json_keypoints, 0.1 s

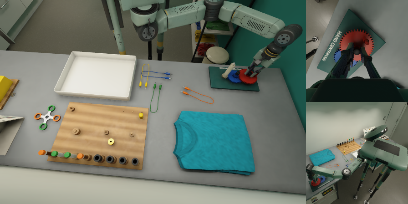R 582 513 74, 0 1 -100, 97 23 1, 18. Base. Camera 875 -183 720, -42 14 -90, 33 95 0
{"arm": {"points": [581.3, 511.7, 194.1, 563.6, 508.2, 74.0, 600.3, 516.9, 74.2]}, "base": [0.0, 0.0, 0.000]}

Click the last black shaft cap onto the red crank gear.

{"arm": {"points": [581.8, 512.0, 196.1, 572.2, 510.2, 76.1, 591.6, 514.8, 76.1]}, "base": [0.1, 0.1, 0.000]}
